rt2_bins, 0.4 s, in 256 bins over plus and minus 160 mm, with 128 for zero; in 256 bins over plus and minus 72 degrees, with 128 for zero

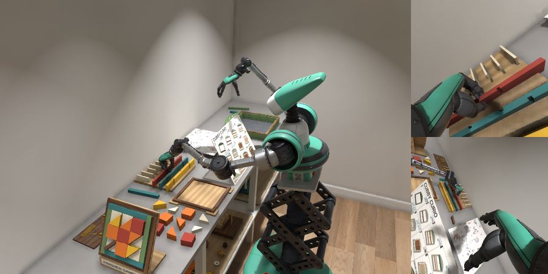R 499 -252 409, -1 0 -100, 82 57 -1, 96, tips 15 -12 123, 21 106 124, 4 106 125, -13 107 122, -28 104 102. L 723 144 42, 0 0 -100, -100 -1 0, 7, tips 15 -35 124, 24 -57 126, 7 -57 125, -9 -40 58, -21 -39 53. Base. Camera -221 1632 1089, 38 -82 -43, -91 -42 0

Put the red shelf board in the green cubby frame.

0 128 128 128 128 128 128 0 128 128 128 128 128 128 128 128 128 128 128 128 128 128 128 127 128 165 128 128 128 255 128 128 128 128 128 128 128 128 128 127 127 128 128 127 127 128 128 128
